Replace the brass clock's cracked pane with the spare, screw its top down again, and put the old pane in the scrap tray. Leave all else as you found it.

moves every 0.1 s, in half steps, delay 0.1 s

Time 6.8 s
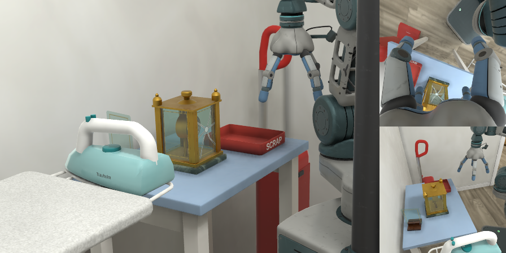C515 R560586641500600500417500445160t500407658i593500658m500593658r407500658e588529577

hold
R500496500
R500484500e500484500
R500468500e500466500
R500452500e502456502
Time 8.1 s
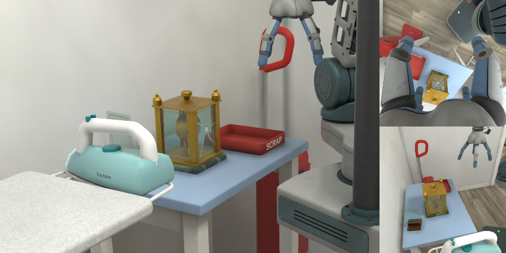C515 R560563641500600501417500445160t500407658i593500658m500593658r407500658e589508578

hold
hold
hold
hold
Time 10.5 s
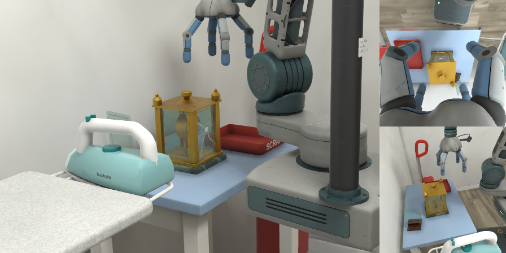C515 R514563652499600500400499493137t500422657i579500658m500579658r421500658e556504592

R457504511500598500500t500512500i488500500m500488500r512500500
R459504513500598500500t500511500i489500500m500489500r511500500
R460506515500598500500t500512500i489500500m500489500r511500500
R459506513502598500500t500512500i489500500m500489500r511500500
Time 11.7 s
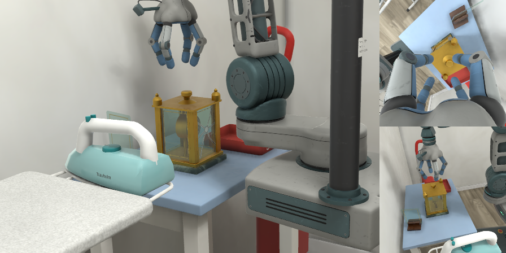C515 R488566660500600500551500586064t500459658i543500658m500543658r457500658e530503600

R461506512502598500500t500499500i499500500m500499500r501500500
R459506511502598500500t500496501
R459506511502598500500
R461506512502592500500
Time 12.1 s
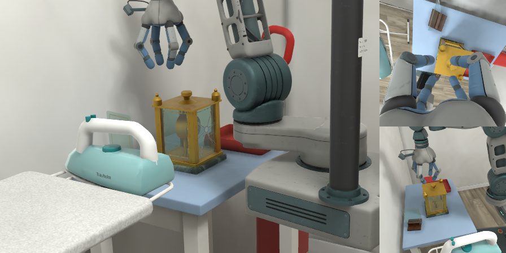C515 R480567662500600500595500531058t500460657i538500657m500538657r462500657e522505604

R475504508500562502500
R488500504500530502500
hold
R500500500
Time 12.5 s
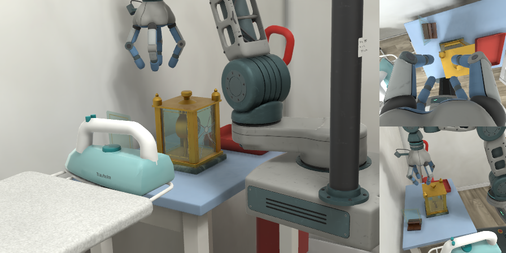C515 R475567664500600500600500493061t500460657i540500657m500540657r460500657e517507606

hold
hold
hold
R498528500t500505500i495500500m500495500r505500500
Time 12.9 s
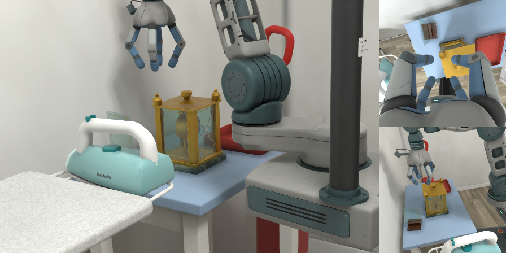C515 R475568664500600500600500493061t500460657i540500657m500540657r460500657e518507606

R498558500
R498570500t500505500i495500500m500495500r505500500
R496566503t500505500i495500500m500495500r505500500
R498558500t500505500i495500500m500495500r505500500
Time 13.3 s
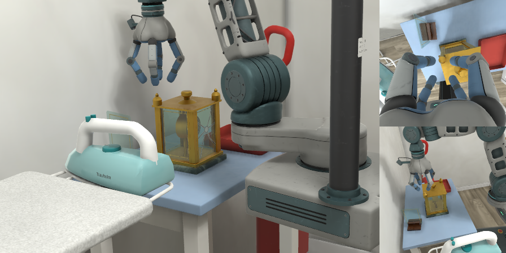C515 R475579664500600500600500493051t500465657i535500657m500535657r465500657e517507606

R498548500t500505500i495500500m500495500r505500500
R500536500t500505500i495500500m500495500r505500500
R500528500t500505500i495500500m500495500r505500500
R500522500t500505500i495500500m500495500r505500500
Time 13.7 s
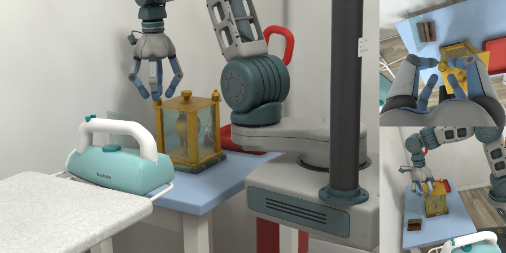C515 R474589664500600500600500493038t500472657i529500657m500529657r471500657e515508607

R500516500t500505500i495500500m500495500r505500500
R502508500500496500500t500505500i495500500m500495500r505500500
R500502500500492500500t500505500i495500500m500495500r505500500
R500500500500492500500t500505500i495500500m500495500r505500500
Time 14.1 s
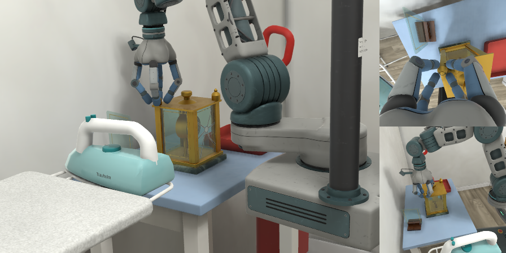C515 R474592664500600500600500495026t500478657i523500657m500523658r477500658e515509607

R500500500500492500500t500499500i495500500m500495500r505500500
R502500500500490500500i499500500m500495500r502500500
R502500500500490500500t500505498i495500498m500496498r504500498
R500500500500486500500t500510496i488500494m500490494r511500494
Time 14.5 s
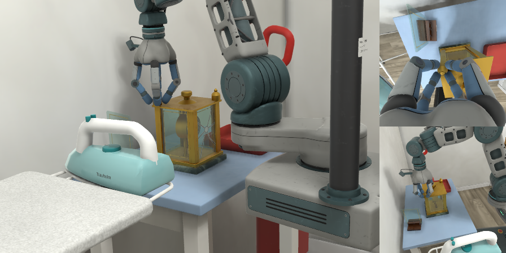C515 R474592664500600500600500502023t500477658i521500658m500519658r480500658e515509607

R500500500500480500500t500514494i482500490m500484490r518500490
R500498500500462500500t500513494i481500490m500482490
R500498500500440500500m500483491
R500496500500414500500
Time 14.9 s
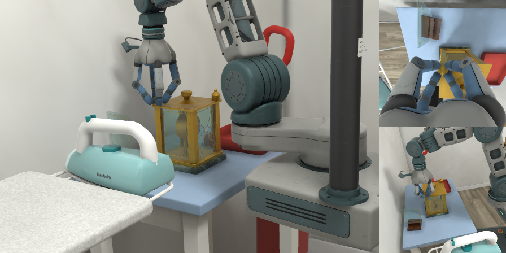C515 R474592664500600500597500524019t500480657i519500657m500518657r481500657e515509608

R500496500500394500500
R500496500500382500500
R500498500500380500500
R500498500498380500500
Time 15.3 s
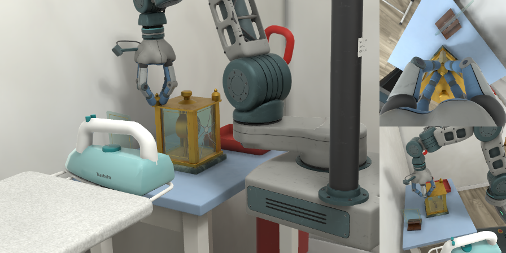C515 R474592665500600500552500585019t500480657i519500657m500518657r481500657e516508609

R502496498498380500500
R502496498498380500500
R502496498500380502500
R502498498500380500500
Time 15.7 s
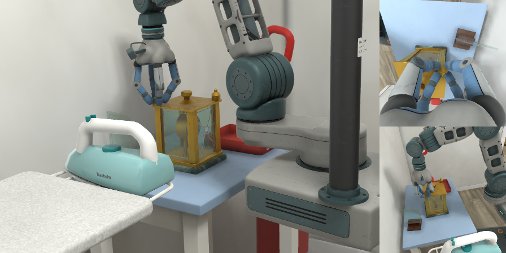C515 R474592665500600500468500595019t500480657i519500657m500518657r481500657e519507611

R502496498500380500500
R502496498498380500500
R504496497498380500500
R504496497498380500500i482501490r517501491
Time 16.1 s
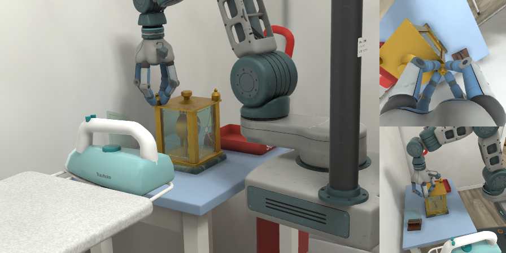C515 R474592665500600500407500536019t500480657i519500657m500518657r481500657e521507613

R504496499500380500500i482501490r517501491
R504496499500382500500i482502490r517502491
R504496499500382500500i482502490r517502491
R504496499498380500500i482502490r517502491
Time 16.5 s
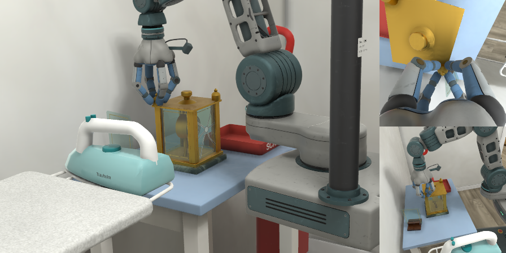C515 R474592664500600500413500452019t500480657i519500657m500518657r481500657e524506616

R504496499498380500500i482502490r517502491
R504496501500382500500i482502491r517502491
R504496501500382500500i482502491r517502491
R504496501500380500500i482502490r517502491
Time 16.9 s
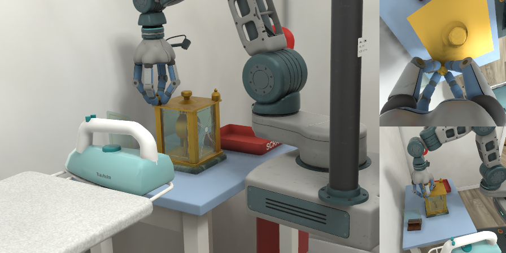C515 R474592664500600500481500402019t500480657i519500657m500518657r481500657e527506619

R504498501500384500500i482502490r517502491
R504496501500406500500i482502490r517502491
R502496502500434500500t500513494i482502491r517503492
R502496502500464500500i482503491r517503492
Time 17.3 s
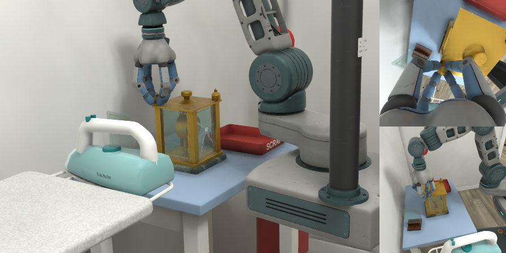C515 R474592664500600500554500416019t500480657i519500657m500518657r481500657e529507621

Ri482503491r517503492
Ri482503491r517503491
Ri482503491r517503491
Rt500510496i486502493m500487494r513502494
R500498502500506500500t500503499i495501498m500496498r504501498
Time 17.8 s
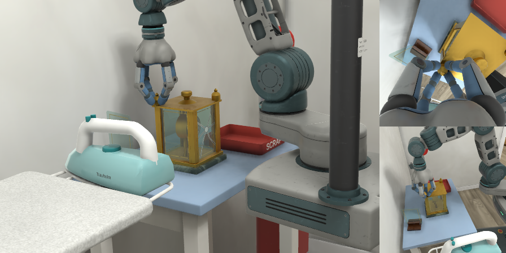C515 R474592664500600500563500422019t500480657i519500657m500518657r481500657e529507622

R500498500500512500500t500499500i501500500m500501500r499500500
R500498500500526498500t500497500i503500500m500503500r497500500
R500498500500546498500t500496500i504500500m500504500r496500500
R498500500500576500500
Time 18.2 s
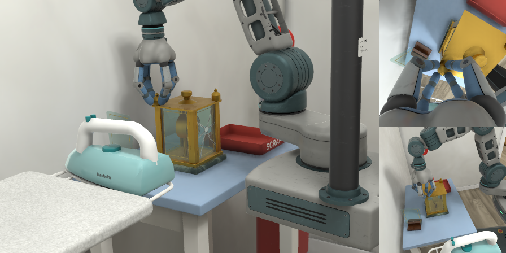C515 R474591664500600500551500414024t500478658i522500658m500521657r478500658e529507622

R500500500500604500500t500499500
R500500500500618500500m500502500r498500500
R500500500502622500500t500499500i501500500
R500500500502622500500
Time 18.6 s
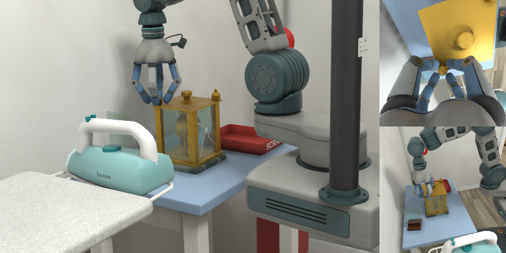C515 R474591664500600500478500402029t500476658i524500658m500524657r476500657e527507620

R500500498500620498500
R500500500500620498500
R500500500500620500500
R500500500502620500500
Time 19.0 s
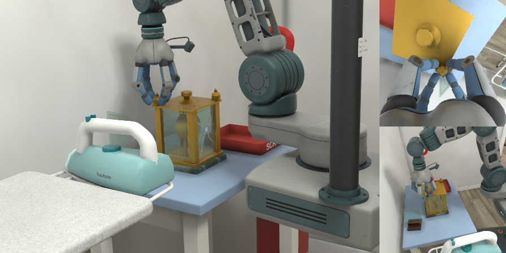C515 R474591664500600500411500455031t500475658i525500658m500525657r475500657e525506617

R500498500500622500500
R500500500500622500500
R500500502500620500500
R500500500500620500500
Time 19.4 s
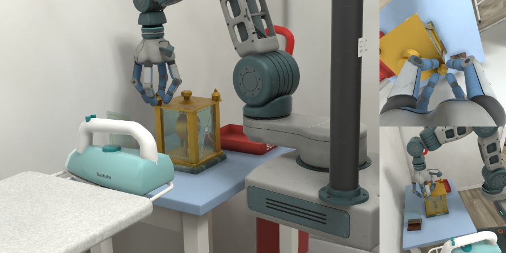C515 R474591664500600500409500541031t500475658i525500658m500525657r475500657e523506615

R500500500500620500500
R500500500502622498500
R500500500502622498500
R500500500500620500500
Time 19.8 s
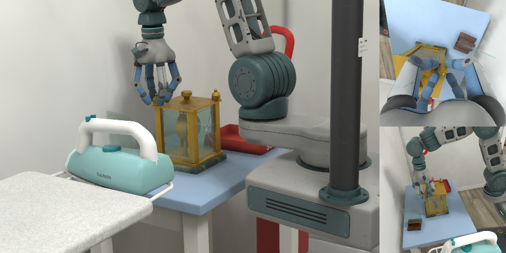C515 R474591664500600500474500597031t500475658i525500658m500525657r475500657e520507612

R500498500500620500500
R502498500500620500500
R500500500502616500500
R500500500502596500500
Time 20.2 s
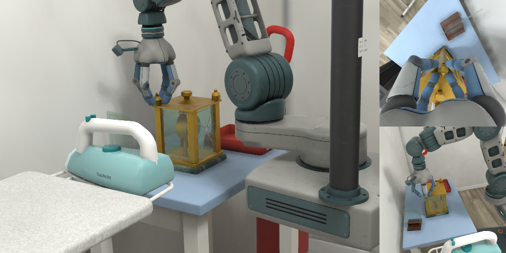C515 R474591664500600500557500582031t500475658i525500658m500525657r475500657e518507610

R500500500500568500500
R500500500500536500500
hold
hold
